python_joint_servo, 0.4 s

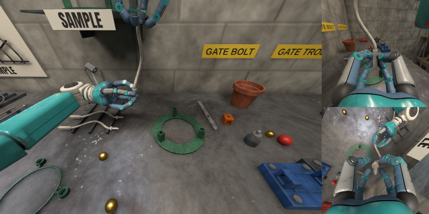R joints 89 17 -54 83 85 -97 84, 432 62 342, 5 21 -98, 100 -4 4, 29, tips 0 -21 123, 21 0 123, 0 21 123, -21 0 123. L joints 24 10 0 66 -74 95 -135, 439 100 161, -15 -98 10, -69 18 70, 8, tips 0 10 120, 12 0 121, 0 -12 121, -11 0 120. Torso joints 581. Base. Head 3 37. Camera 163 4 329, 80 4 -60, 5 -100 0
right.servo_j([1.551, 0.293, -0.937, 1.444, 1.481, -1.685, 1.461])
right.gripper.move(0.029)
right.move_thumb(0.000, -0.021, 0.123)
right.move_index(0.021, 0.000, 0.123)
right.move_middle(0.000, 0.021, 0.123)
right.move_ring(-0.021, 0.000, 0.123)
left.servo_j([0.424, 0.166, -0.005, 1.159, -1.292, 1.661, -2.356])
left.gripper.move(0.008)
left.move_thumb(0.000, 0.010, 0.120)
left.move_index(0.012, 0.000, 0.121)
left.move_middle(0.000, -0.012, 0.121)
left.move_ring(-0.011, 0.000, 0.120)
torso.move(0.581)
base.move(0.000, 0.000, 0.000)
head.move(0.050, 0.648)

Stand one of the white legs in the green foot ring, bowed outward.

right.gripper.move(0.020)
right.move_thumb(0.000, -0.017, 0.123)
right.move_index(0.013, 0.000, 0.123)
right.move_middle(0.000, 0.017, 0.123)
right.move_ring(-0.011, 0.000, 0.123)
left.gripper.move(0.000)
left.move_thumb(0.001, -0.019, 0.094)
left.move_index(-0.029, 0.000, 0.071)
left.move_middle(0.001, 0.029, 0.075)
left.move_ring(0.029, 0.000, 0.081)
